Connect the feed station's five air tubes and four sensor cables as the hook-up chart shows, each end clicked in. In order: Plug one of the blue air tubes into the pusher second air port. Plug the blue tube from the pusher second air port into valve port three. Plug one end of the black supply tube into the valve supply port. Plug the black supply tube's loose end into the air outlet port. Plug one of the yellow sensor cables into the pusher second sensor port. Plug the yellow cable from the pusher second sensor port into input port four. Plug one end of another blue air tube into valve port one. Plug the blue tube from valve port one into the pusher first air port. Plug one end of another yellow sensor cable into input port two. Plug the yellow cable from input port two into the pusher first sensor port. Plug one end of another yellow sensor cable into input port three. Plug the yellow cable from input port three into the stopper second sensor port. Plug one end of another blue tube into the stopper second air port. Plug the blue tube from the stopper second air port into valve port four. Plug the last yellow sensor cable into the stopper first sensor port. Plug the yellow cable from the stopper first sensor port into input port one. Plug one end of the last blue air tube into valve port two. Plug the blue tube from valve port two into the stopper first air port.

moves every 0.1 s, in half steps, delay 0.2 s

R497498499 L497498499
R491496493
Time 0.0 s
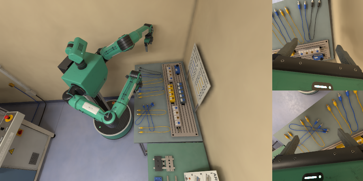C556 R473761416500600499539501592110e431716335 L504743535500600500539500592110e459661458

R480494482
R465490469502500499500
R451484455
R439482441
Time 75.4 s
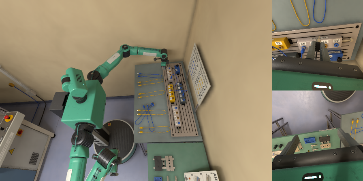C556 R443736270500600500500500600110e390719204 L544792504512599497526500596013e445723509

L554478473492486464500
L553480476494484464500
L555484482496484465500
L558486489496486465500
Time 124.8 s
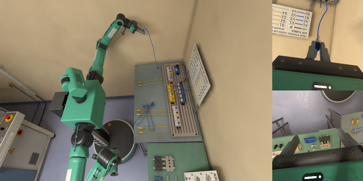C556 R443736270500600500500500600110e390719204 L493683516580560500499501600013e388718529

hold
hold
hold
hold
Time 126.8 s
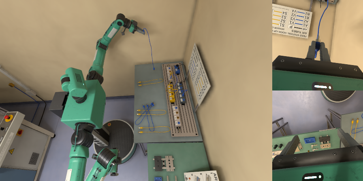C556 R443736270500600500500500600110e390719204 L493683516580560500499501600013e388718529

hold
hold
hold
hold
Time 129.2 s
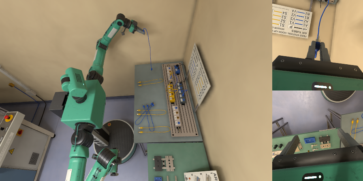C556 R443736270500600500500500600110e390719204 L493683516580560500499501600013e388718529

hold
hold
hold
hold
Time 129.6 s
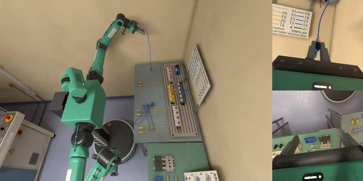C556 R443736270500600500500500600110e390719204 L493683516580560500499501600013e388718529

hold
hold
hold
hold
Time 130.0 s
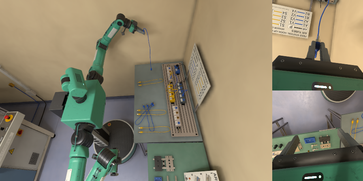C556 R443736270500600500500500600110e390719204 L493683516580560500499501600013e388718529

hold
hold
hold
hold
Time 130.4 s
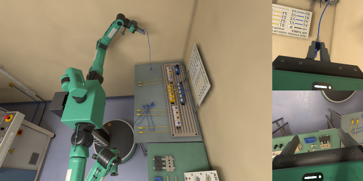C556 R443736270500600500500500600110e390719204 L493683516580560500499501600013e388718529

hold
hold
hold
hold
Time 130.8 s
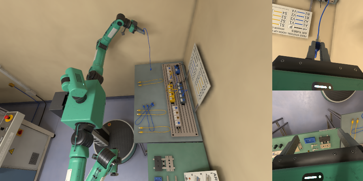C556 R443736270500600500500500600110e390719204 L493683516580560500499501600013e388718529

hold
hold
hold
hold
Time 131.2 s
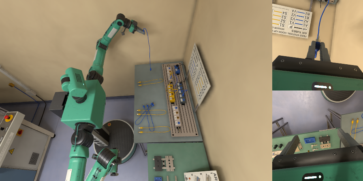C556 R443736270500600500500500600110e390719204 L493683516580560500499501600013e388718529

hold
L501514497
L507532495
L513554490
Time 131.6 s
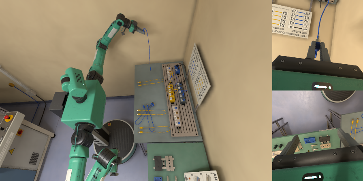C556 R443736270500600500500500600110e390719204 L493683516580560500499501600013e388718529

L518572486
L524588484
Re500500500 L525598483e471520499
L527604482
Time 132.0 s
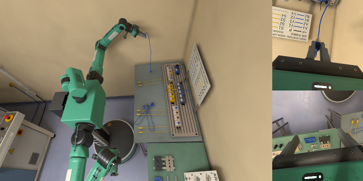C556 R443736270500600500500500600110e390719204 L497694514580560501498501600013e383720529

L527604482499502498500
L531606481
L537600478
L547592472
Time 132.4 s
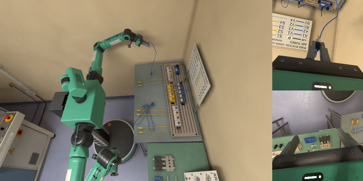C556 R443736270500600500500500600110e390719204 L504719510580560500499501600013e377723529

L557586466
L568576461
L574570459
L576568458
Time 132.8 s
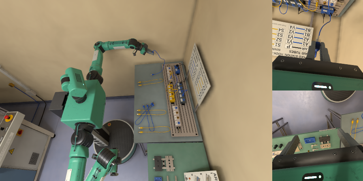C556 R443736270500600500500500600110e390719204 L515739504580560500499501600013e386721529

L576566458
L576564458e590494487
Re502500499 L576562460e592496481
L576564460e593504479
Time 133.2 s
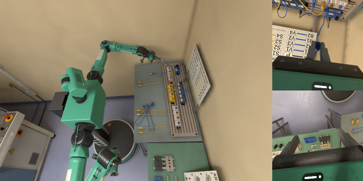C556 R443736270500600500500500600110e390718204 L532754495580560500499501600013e404720527

L578564459e594510472
L578564457
L578562457
L575560452
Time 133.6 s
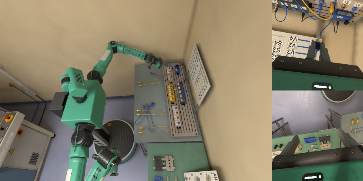C556 R443736270500600500500500600110e390719204 L547767488580560500499501600013e418721523

L573558446
L569552437
L565548428e585528439
L559546422e578524437
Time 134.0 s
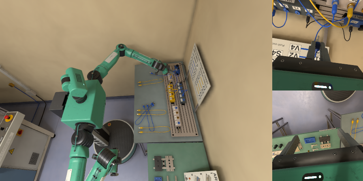C556 R443736270500600500500500600110e390719204 L563781477580560500499501600013e437726514

L553546424
L542548439
L530546457499500498500
L516540476
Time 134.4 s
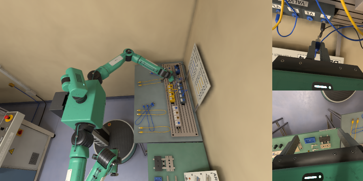C556 R443736270500600500500500600110e390719204 L576792461580560500499501600013e453732502

L506528489
L501512497
L499504498
hold
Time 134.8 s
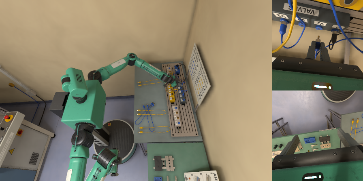C556 R443736270500600500500500600110e390719204 L581801455580559500499501600013e458739495

hold
hold
hold
L496496502
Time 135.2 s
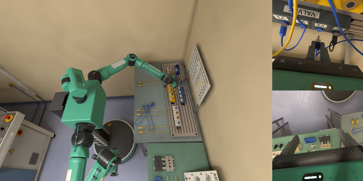C556 R443736270500600500500500600110e390719204 L581802454580559500499501600013e458739495

hold
L497496503
hold
hold
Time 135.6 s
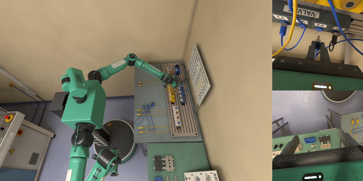C556 R443736270500600500500500600110e390719204 L581802455580559500499501600013e458739495

hold
L496502500501500502500
L494506496500500506500
L491508495500500511500
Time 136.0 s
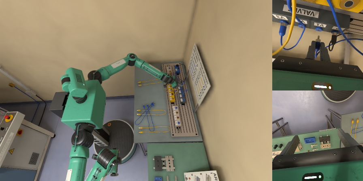C556 R443736270500600500500500600110e390719204 L581801455580560500499501600013e458739495

L492510497502500510500
L494510500
L496508502
L496506502
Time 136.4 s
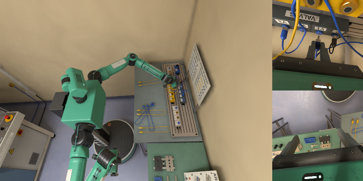C556 R443736270500600500500500600110e390719204 L580804454576564501499500600013e459738494

L498504501
L503502501
L503502501
L498504501
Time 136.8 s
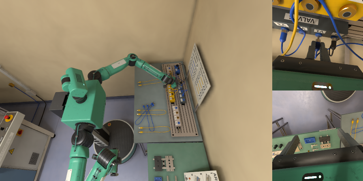C556 R443736270500600500500500600110e390719204 L580805454576564501499500600013e460738493

L496506502e503498497
L496510502
L498514501
L498516501
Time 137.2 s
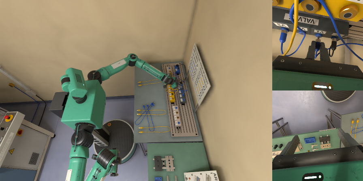C556 R443736270500600500500500600110e390719204 L580806454577564501499500600013e460738493

L498518501
L498520501
L498524501499500503500
L498528501
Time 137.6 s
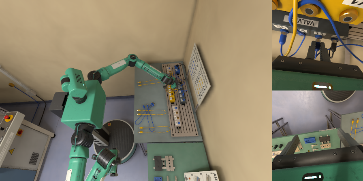C556 R443736270500600500500500600110e390719204 L580807454577563501499500600013e460739493

L498530501
L498528501
L496532502
L496538502
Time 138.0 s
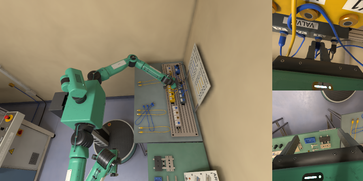C556 R443736270500600500500500600110e390719204 L580808454578563501499500600013e460741492

L498542501
L499504503500500504500
hold
hold
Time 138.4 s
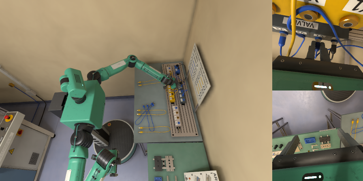C556 R443736270500600500500500600110e391719204 L580808454579562501499500600013e460742492

hold
hold
hold
L496500500501500502500
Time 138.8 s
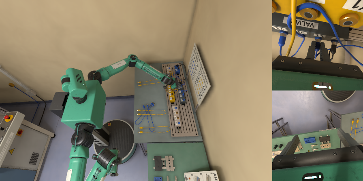C556 R443736270500600500500500600110e390719204 L581808454577563501499501600013e460741493

L496498500
hold
L496502502
hold
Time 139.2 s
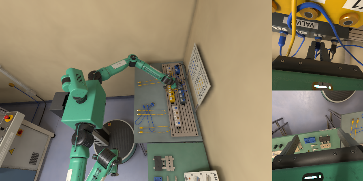C556 R444736270500600500500500600110e390719204 L581808454577564501499500600013e460741493

hold
hold
L498498501500500500500
hold
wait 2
